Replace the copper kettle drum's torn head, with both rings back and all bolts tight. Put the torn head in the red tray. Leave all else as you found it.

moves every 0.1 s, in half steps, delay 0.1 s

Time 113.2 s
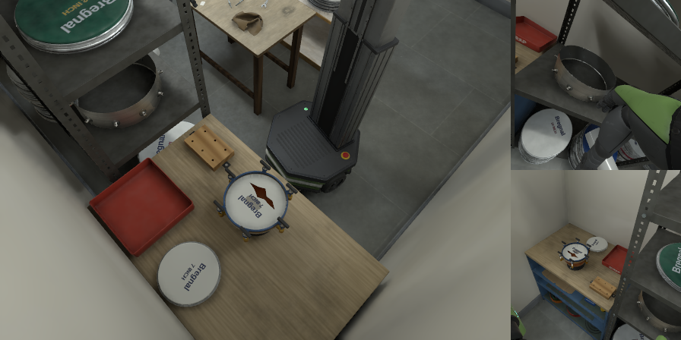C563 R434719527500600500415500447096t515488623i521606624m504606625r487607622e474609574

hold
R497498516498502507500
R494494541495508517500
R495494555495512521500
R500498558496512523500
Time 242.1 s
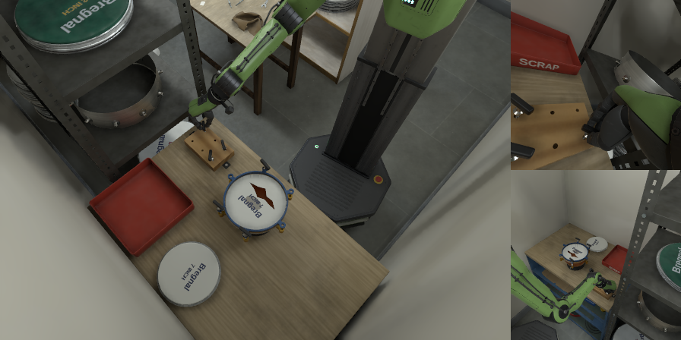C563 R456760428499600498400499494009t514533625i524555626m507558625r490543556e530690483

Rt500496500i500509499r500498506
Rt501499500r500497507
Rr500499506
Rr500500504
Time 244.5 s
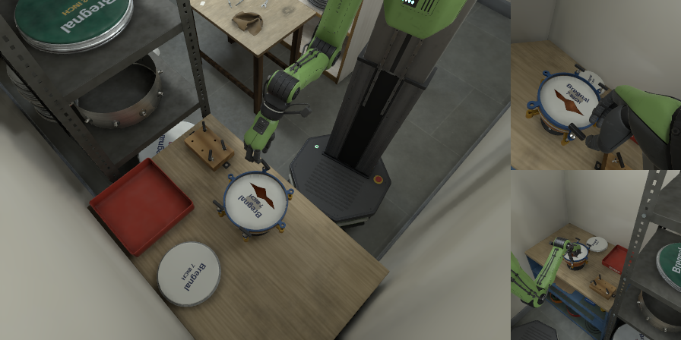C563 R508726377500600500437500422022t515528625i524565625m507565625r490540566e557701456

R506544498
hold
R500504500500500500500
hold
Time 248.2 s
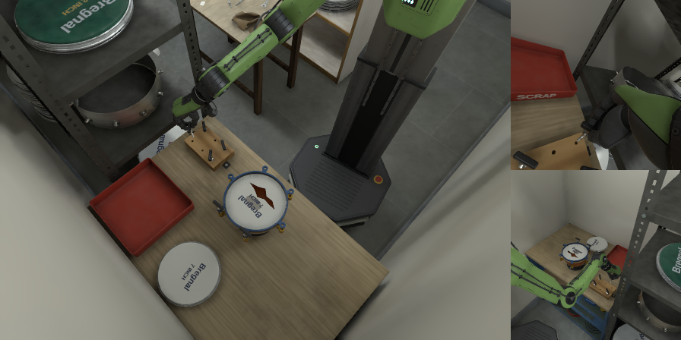C563 R447742416501600500400501503005t515537624i524557626m506557625r490543556e522688470

R498540507501490502500
R503520503
hold
R500498500
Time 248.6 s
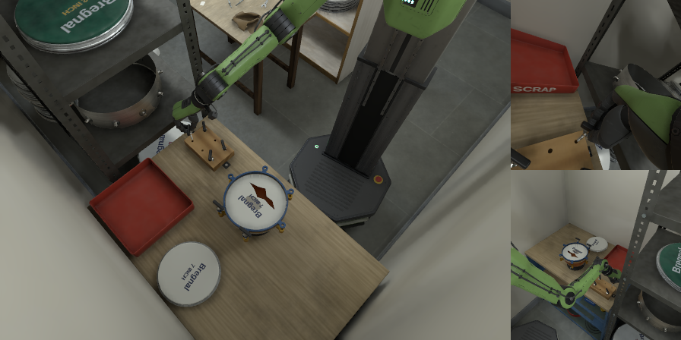C563 R446749417500600500400500498005t515537624i524557626m506557625r490543556e523688470

hold
hold
R499508504496508499500
R496516508493512498500
R498518507
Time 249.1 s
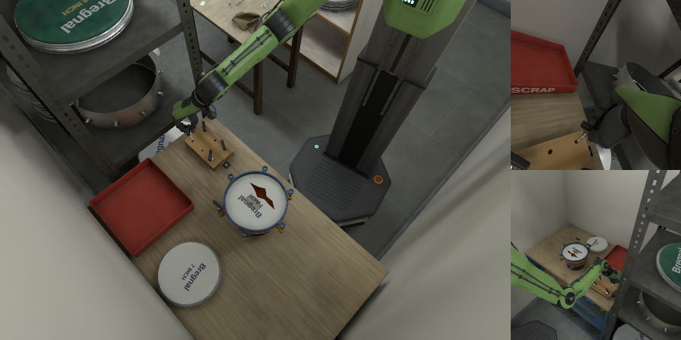C563 R446750418500600498400500502005t515537624i524557626m506557625r490543556e523688470

R499514503t502511496i498494497
R500510500500498500500
R500512500
R500518500500496500500
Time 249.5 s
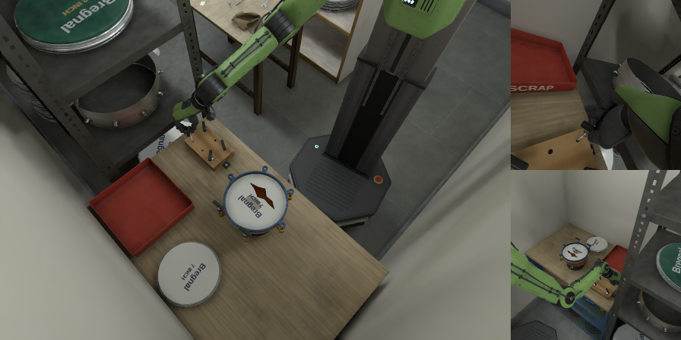C563 R446753418501600497400501503005t515536624i523557625m506557625r490543556e523688469

R500524500500494500500
R500528500500492500500
R500528500500492500500
R502518499
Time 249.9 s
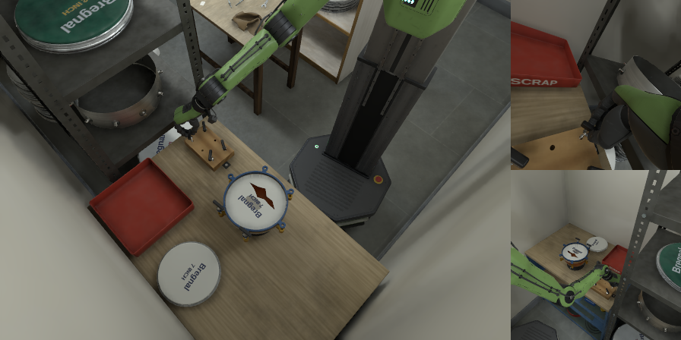C563 R445758418501600497400501498005t515537624i523557625m506557625r490543556e523688468

hold
R500498500
hold
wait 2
Rt501506499i500497499m500497499
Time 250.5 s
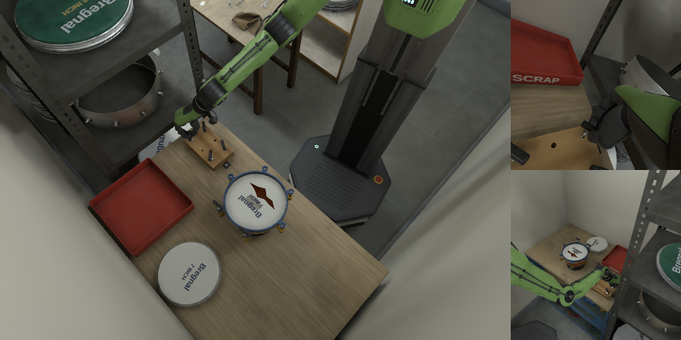C563 R446760418501600497400501497005t515537624i523557625m506557625r490543556e523688467

Rt500499500i500499500m500499500
Rt500499500i500502500m500502500
Rt500498500i500503500m500503500
Rt500497500i500504500m500504500
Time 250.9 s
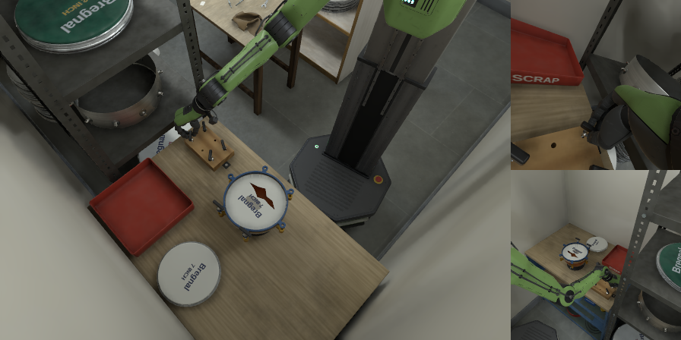C563 R446760418501600497400501497009t515534624i523558625m506558625r490543556e523688467

Rt500495500i500506500m500506500r500499502
Rt500495500r500499505
Rr500499506
Rr500499506
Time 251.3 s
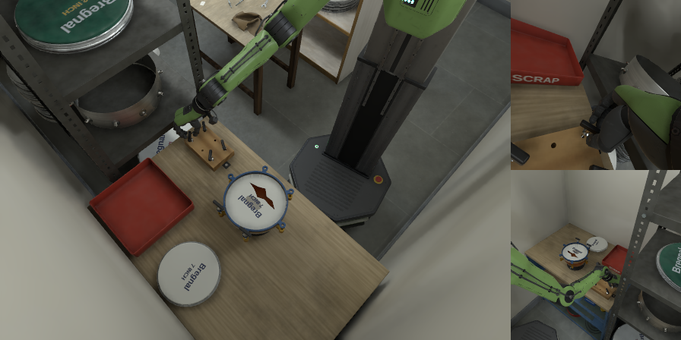C563 R446760418501600497400501497020t515529624i523564625m507564625r490542559e523688467

Rr500499505
R501480497501500502500
R502444493505502502500r500499502
R511432471506496500500
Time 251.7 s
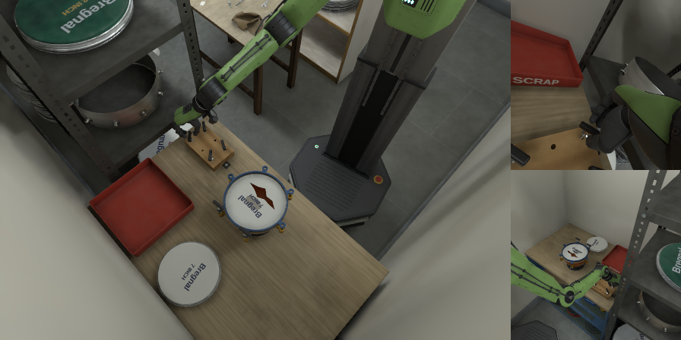C563 R446757418501600498400500497021t515529624i523565625m507565625r490541565e523688468

R523448436504484499500
R533464409501476496500
R536468400501474496500
R536464402501472497500
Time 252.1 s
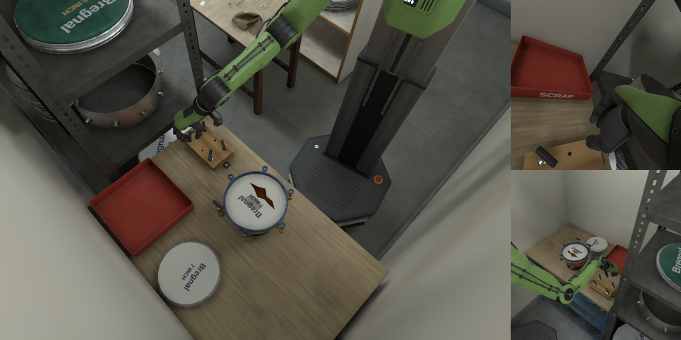C563 R450746404502600500401502486021t515529624i523565625m507565625r490540566e524689464

R537462403499470498500
R538458407500470500500
R538456407500470500500
R539452409498470501500
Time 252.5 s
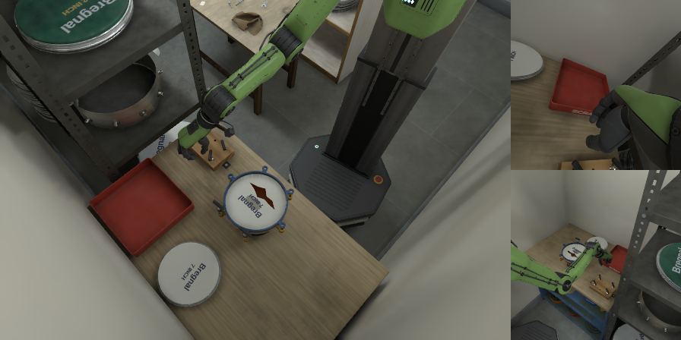C563 R458737384503600501407503464021t515529624i523565625m507565625r490540566e526689452

R539450409499470503500
R539452409499470503500
R541458408499470503500
R542470406498470501500
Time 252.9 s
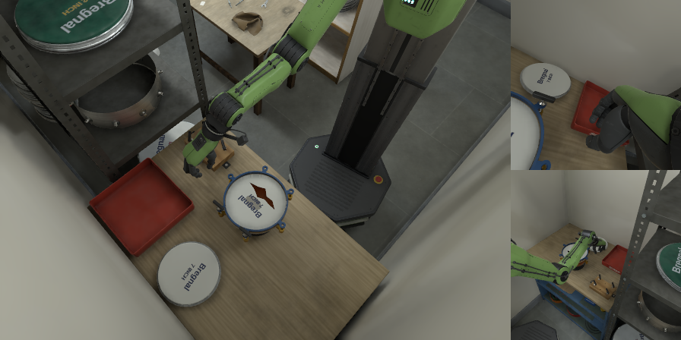C563 R466727365501600501417501444021t515529624i523565625m507565625r490540566e529687439

R542482399498470501500
R537500410498472501500
R530522431498478501500
R521540458498486501500
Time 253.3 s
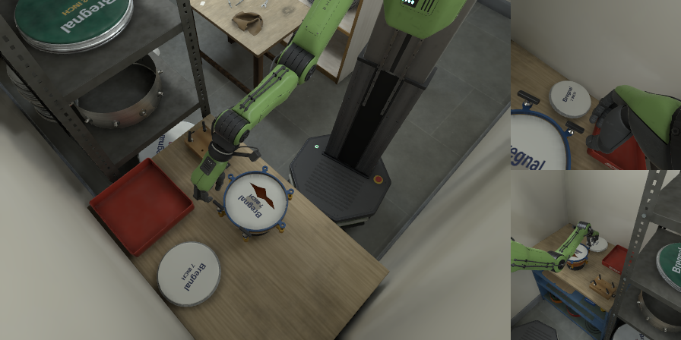C563 R474725345500600500430500428021t515529624i523565625m507565625r490540566e532682425

R509550484
R504542499
R501522502500500500500
hold
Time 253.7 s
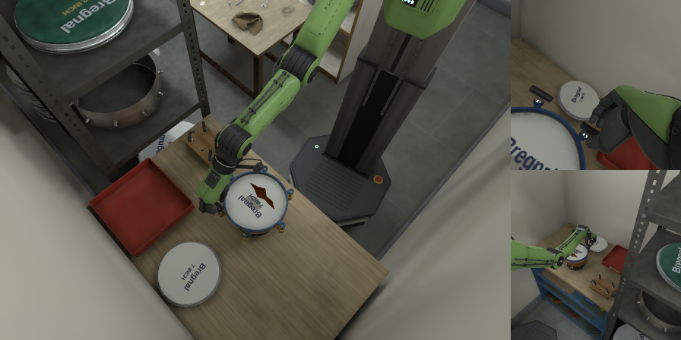C563 R476734342500600500434500425021t515529624i523565625m507565625r490540566e533680421

hold
hold
R501500502t500505500i500496500m500495500
hold
Rt500505500i500496500m500495500
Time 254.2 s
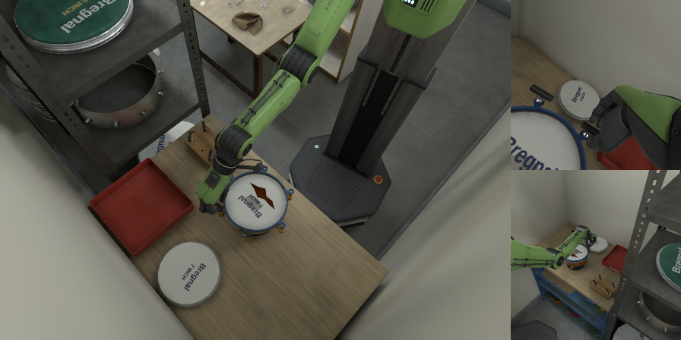C563 R476734342500600500434500425019t515529625i523564625m507564625r490540566e533680421

Rt500505500i500496500m500495500
Rt500505500i500496500m500495500
Rt500505500i500496500m500495500
Rt500500499i500496500m500500499
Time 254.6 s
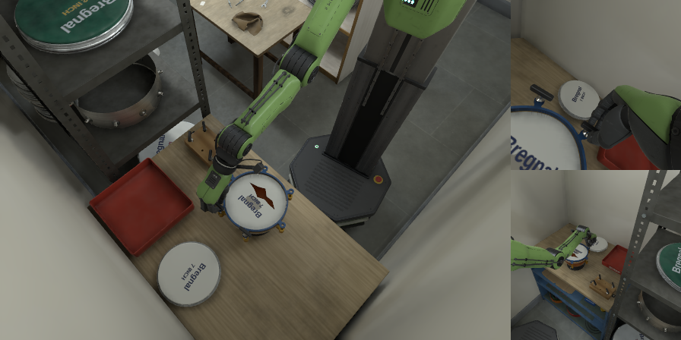C563 R476734342500600500434500425008t515535625i524559625m507558626r490540566e533680421

Rt500505498i500499499m500497498
Rt501510497i499498499m499495498r500501498
Rt501514496i499497499m499493498r500500497
R500494500i499495498r500500497
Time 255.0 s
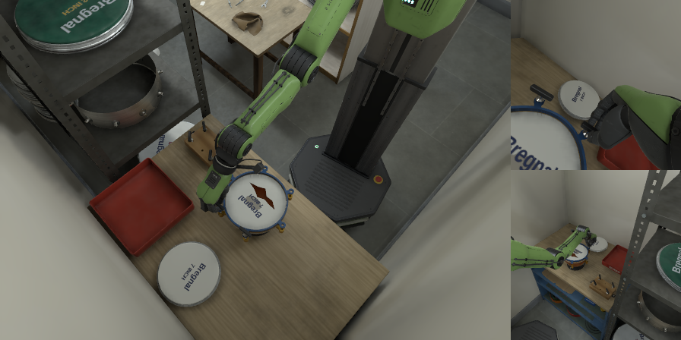C563 R476734342500600500434500425007t515536624i524558625m507557625r490540565e533680421

R500486500m500494497r500500497
R500464500r500500497
R498432501500502500500r500500497
R494430525500508500500
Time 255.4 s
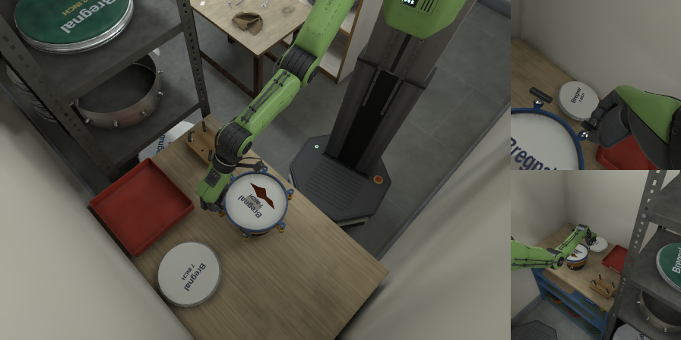C563 R476732342500600500434500425005t515537624i523558625m506557626r490540562e533680421

R485458565499520498500r500501497
R483488598501526497500
R483500611502528499500
R486512612502530499500r500501498
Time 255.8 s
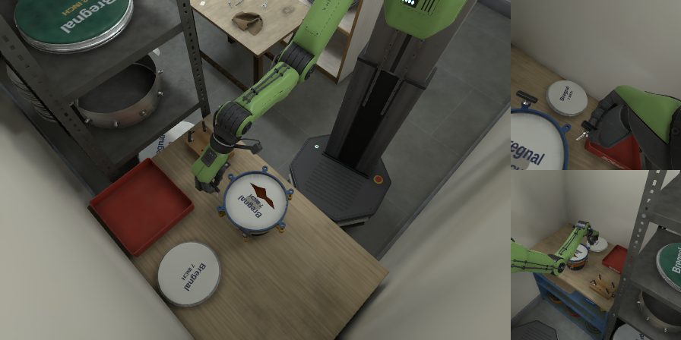C563 R473720354500600500425500434005t515537624i524558625m507557626r490541558e532685430

R489524609501532497500
R488534607501532497500
R485542604502530499500
R484546602502530499500
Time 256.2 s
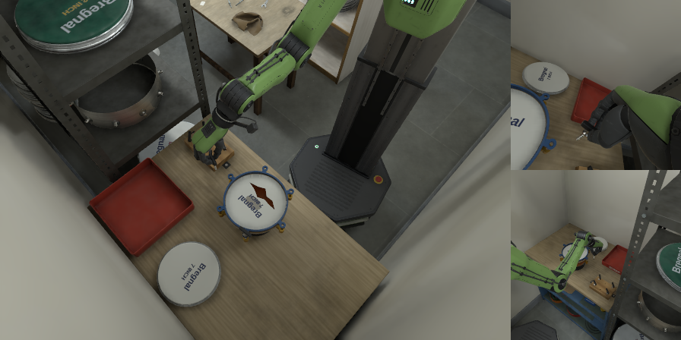C563 R471725377502600500412501453005t515537624i524558625m507557626r490542556e532692449

R485544604502532499500
R487540605502532499500
R488536607501530502500
R491536599501526502500
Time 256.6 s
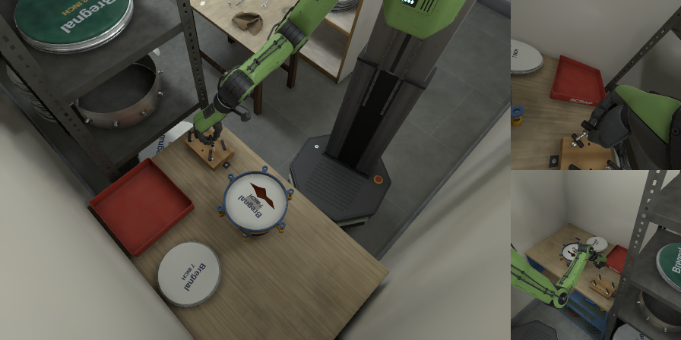C563 R468733396502600500404502471005t515537624i524558625m507557626r490542556e531693468

R493540586501518502500
R496546559501506502500
R498552529501494502500
R500544506500490500500
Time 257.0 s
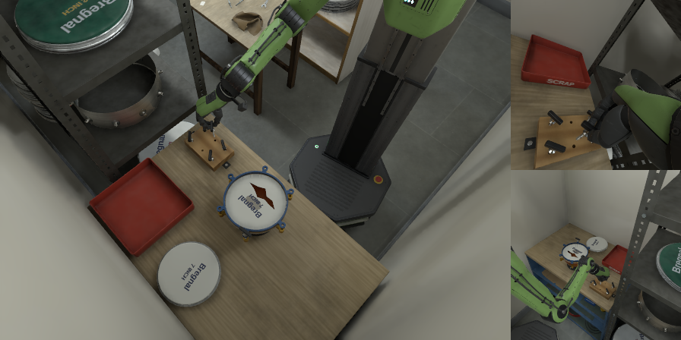C563 R467743417500600500401500487005t515537624i524558625m507557626r490542556e532692483

R502522499
hold
hold
hold
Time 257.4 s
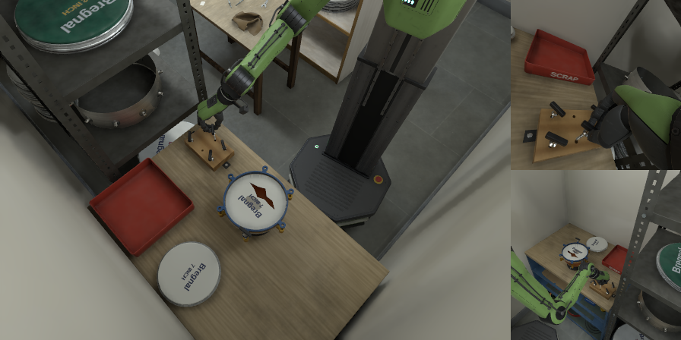C563 R467749418500600500402500483005t515537624i524558625m507557626r490542556e533692483

hold
R495502504499508498500
R493506509501516496500
R494504507501512496500
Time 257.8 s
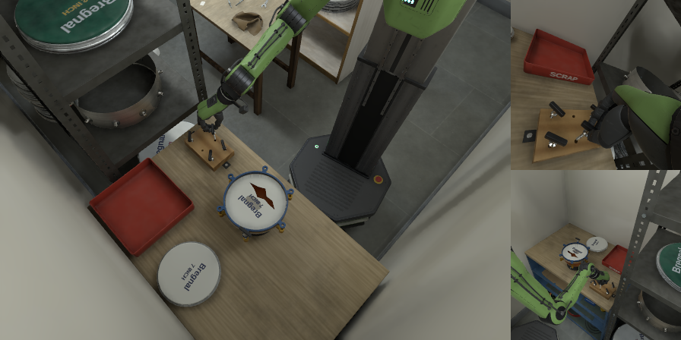C563 R466749418501600500401501485005t515537624i524558625m507557626r490542556e533692483

hold
hold
hold
hold
R502506499501494502500
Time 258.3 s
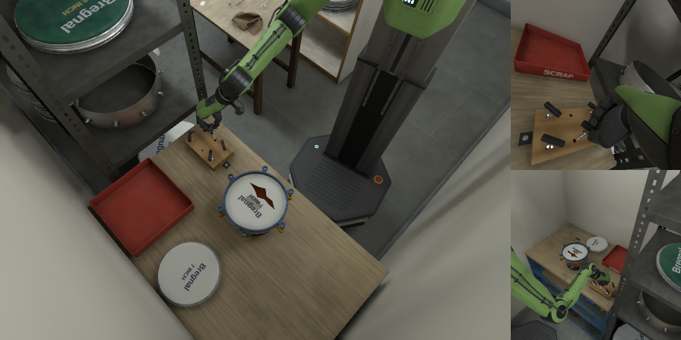C563 R466749419503600500401503490005t515537624i524558625m507557626r490542556e533692482

R502512499501490502500
R502514499503492501500
R500512500500494500500
R500510500500496500500
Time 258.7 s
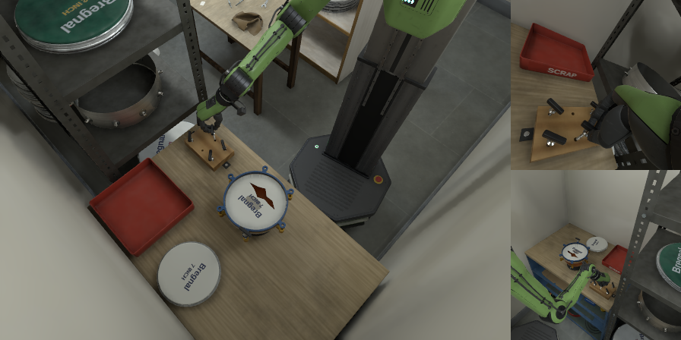C563 R466752419502600501401502485005t515537624i524558625m507557626r490542556e533692482

R500512500500496500500
R500518500500496500500
R500524500500494500500
R500528500500492500500
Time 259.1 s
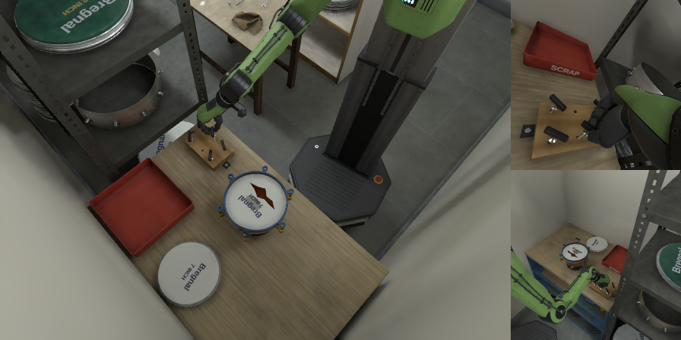C563 R466755419502600501402502482005t515537624i524558625m507557626r490542556e534693482

R500528500500494500500
R500518500500496500500
hold
hold
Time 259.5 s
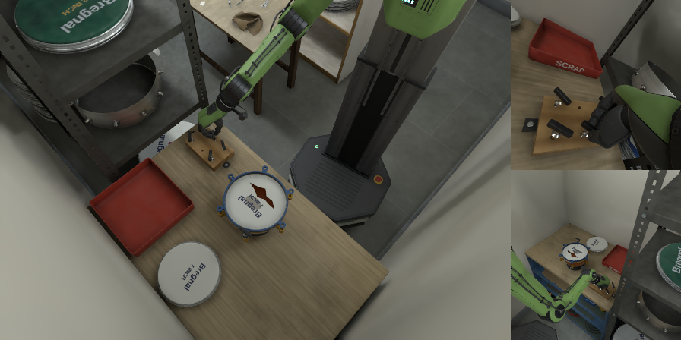C563 R466760419502600501402502478005t515537624i524558625m507557626r490542556e535693480

hold
Rt500506498i500498499m500497498
Rt499500500i500499500m500499500
Rt500498500i500501500m500501500
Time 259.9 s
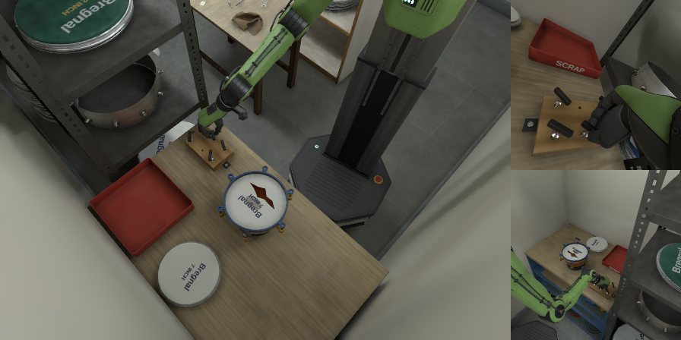C563 R466760419502600501403502478006t515536624i524558625m507557626r490542556e535693480

Rt500497500i500503500m500503500
Rt500497500i500504500m500504500
Rt500494500i500507500m500508500r500499502
Ri500504501m500506500r500499505
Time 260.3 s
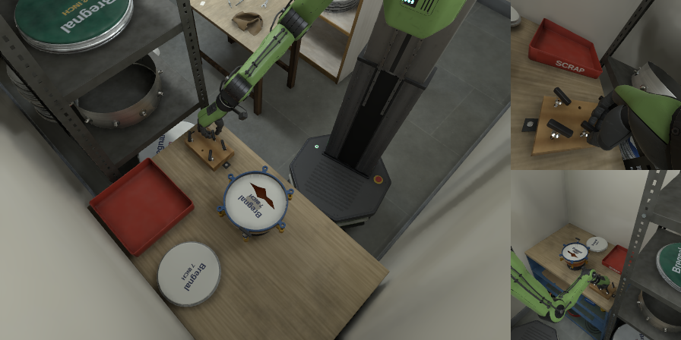C563 R466760419502600501403502478014t515532625i524561625m507561626r490542556e535693480

Rr500499508
Rr500499506
Rm499500500r500499505
R501480497498502501500
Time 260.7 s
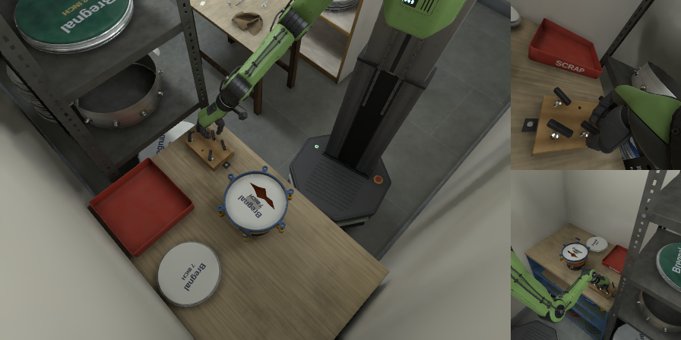C563 R466760419502600501403502478022t515528625i524565626m507566626r490540564e535693480

R502444495499508503500
R507426474499504503500i500501500
R515434441500494500500
R522448415499484498500
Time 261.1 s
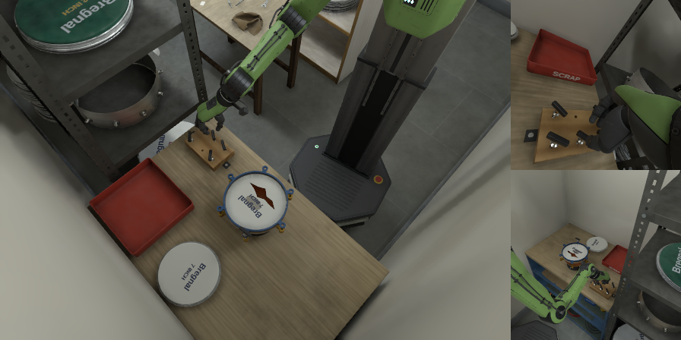C563 R467749416500600500402500480022t515528625i524565626m506566626r490540566e534692482

R525452406499478498500
R528450409502474499500
R530446412500474500500
R528444413500474500500
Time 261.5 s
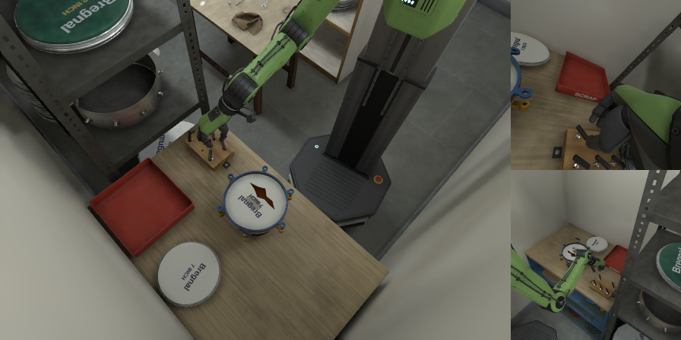C563 R472738396501600501407501464022t515528625i524566626m506566626r490540566e534695469

R528446413500474500500
R526452408498474501500
R522466403497474499500
R518482398499474498500
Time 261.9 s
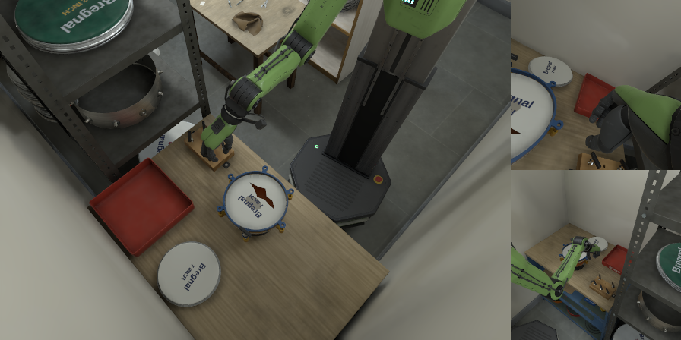C563 R477727377501600500415501447022t515528625i524566626m506566626r490540566e536694454

R515498396499474498500
R519506395499474498500
R524506396499474498500
R531500397498474501500
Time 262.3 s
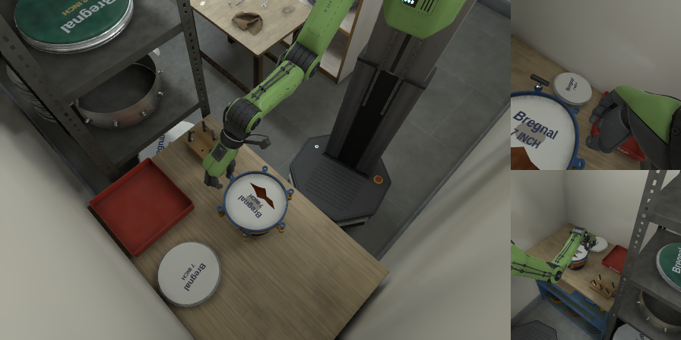C563 R481727355503600501428503431022t515528625i524566626m506566626r490540566e537690435

R536496400498472501500
R543492401498472501500
R549488406499472503500
R547496419497474503500
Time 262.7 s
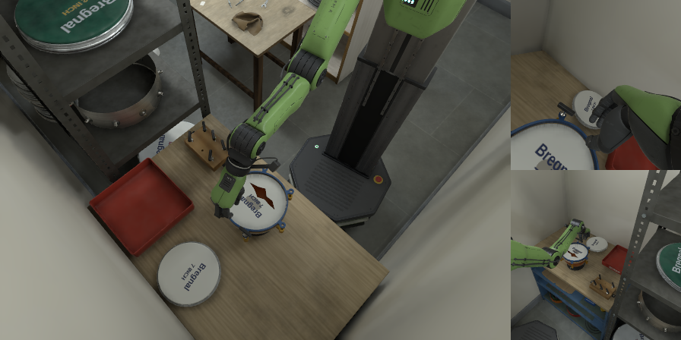C563 R487726336502600501441502419022t515528625i524566626m506566626r490540566e538681418

R537514438497480503500
R524534461499488503500
R512546485
R504540499
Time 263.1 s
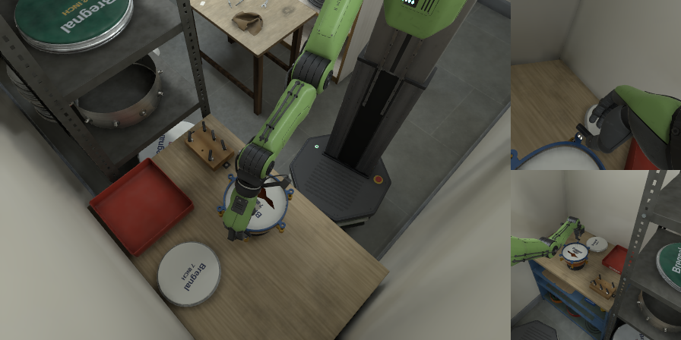C563 R495730322500600501454500411023t515528625i524566626m506566626r490540566e539673408

R503520501
hold
hold
hold
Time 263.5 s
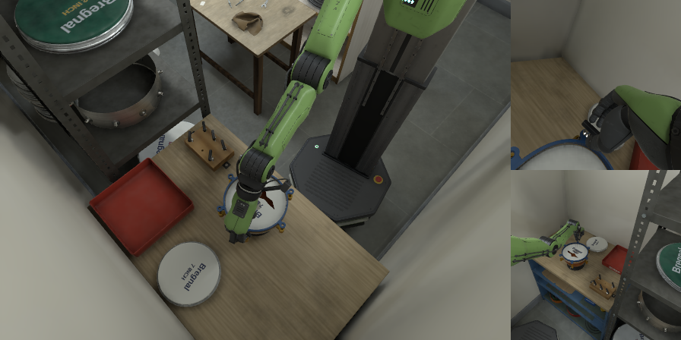C563 R495734322500600500454500411023t515528625i524566626m506566626r490540566e539672408

Rt500506500i500493500m500494500
hold
Rt500506499i500492499m500494499
Rt500505499i500492499m500494499
Rt500504500m500494500
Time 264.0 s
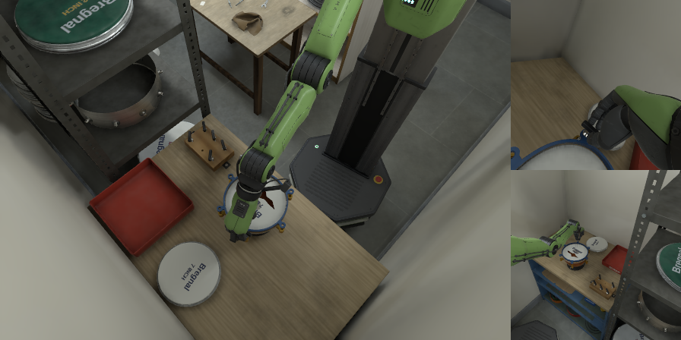C563 R495734322500600500454500411011t515534625i524559626m506560626r490540566e539672408

Rt500499500i499499500m501500500
Rt501504498i499498498m500499498
R501502502t501509497i499496498m500497498r500500497
Rt501511497i499494498m499495498
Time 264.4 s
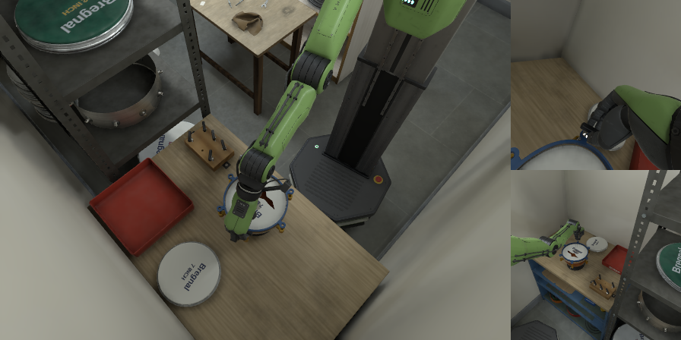C563 R495734322500600500454500411008t515534624i524556626m507558625r490540566e539672408

Rt501510497r500500497
R500494500i498493498r500500497
R500486500
R500464500r500500497
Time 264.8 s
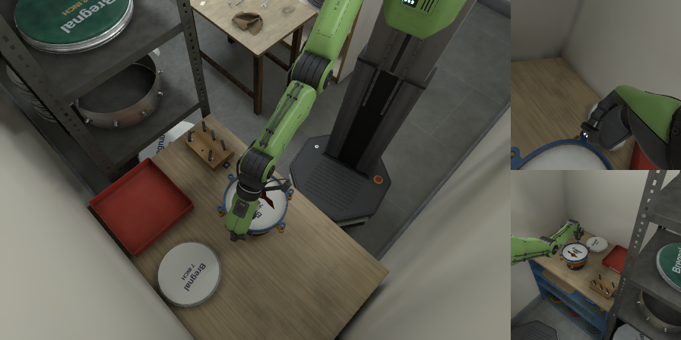C563 R495733322500600500454500411006t515536624i524556626m506557625r490540562e539672408

R498436501t501510497i499494498r500501497
R485434518500506500500
R465460549501516497500
R449488576502526495500r500501498
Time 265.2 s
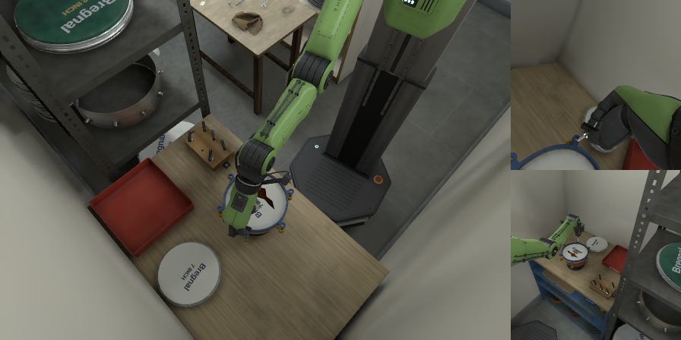C563 R494723323500600500453500412006t515536624i524556626m506557625r490541558e540674409

R443502589501530497500
R444506593501530497500
R450504595502530499500r500501499
R455498597501530502500
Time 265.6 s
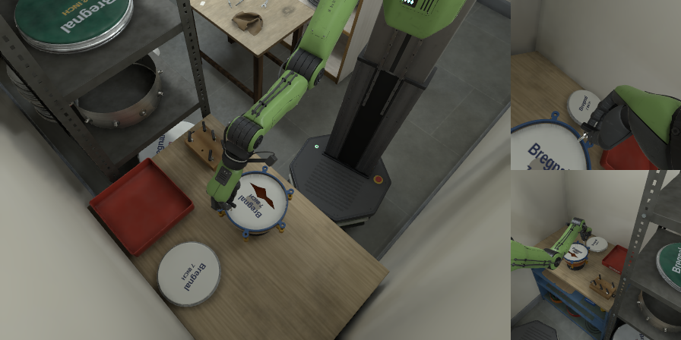C563 R483722341502600500436502423006t515536624i524556626m506557625r490542556e536682421

R461496602501528502500
R463498603501530502500
R465508602501530502500
R464522598502530499500
